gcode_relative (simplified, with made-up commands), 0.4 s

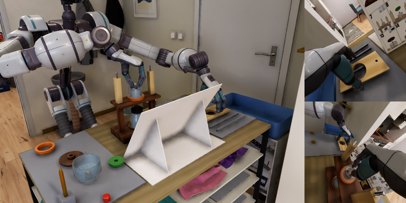R 683 37 246, 3 6 -100, 70 71 6, 3, tips 22 45 153, 30 72 155, 6 65 153. L 825 415 71, 0 0 -100, -100 4 0, 106, tips 21 5 154, 34 -121 155, 9 -121 154. Base. Camera 1548 -568 588, -72 58 -38, 64 77 -3

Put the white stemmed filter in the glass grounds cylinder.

T1 G91 G1 X-0.2 Y-0.2 Z6.3 A0.0 B0.0 C-0.2 S7.7
T1 M100 (thumb) -1.3 -6.0 1.1
T1 M100 (index) 0.2 6.1 1.2
T1 M100 (middle) 0.0 3.1 0.1
